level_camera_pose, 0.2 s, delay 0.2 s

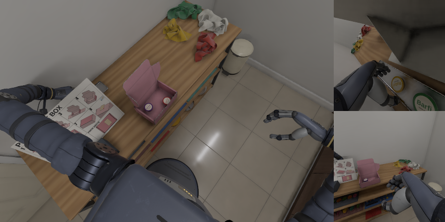R 349 550 140, -68 73 -2, -21 -17 96, 40, tips 15 19 124, 21 74 125, 4 75 126, -12 75 122, -27 77 110. L -576 814 385, -13 98 12, -93 -8 -35, 74, tips 15 -3 124, 21 -92 126, 4 -91 125, -12 -92 122, -27 -93 107. Base. Camera 1749, -4 93 36, 100 4 0
R587637285432573498479483596040t500500500i500500500m500500500r500500500l500500500 L356703346487598512407492465074t500500500i500500500m500500500r500500500l500500500 B500500500

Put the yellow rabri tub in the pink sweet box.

R587637285432573498479483596041 L356708346487598511407492464074
